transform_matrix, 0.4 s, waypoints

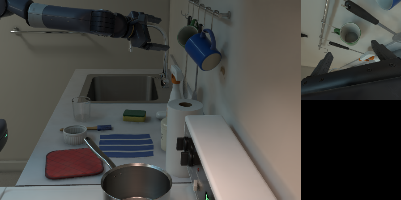R 763 -7 421, 83 51 -23, 21 -66 -72, 100. Camera 651 -1252 624, 6 94 -33, 100 -6 2
matrix: 0.515 0.206 0.832 0.763 -0.554 -0.661 0.507 -0.007 0.654 -0.722 -0.226 0.421; gripper: 0.100

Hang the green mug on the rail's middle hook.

done
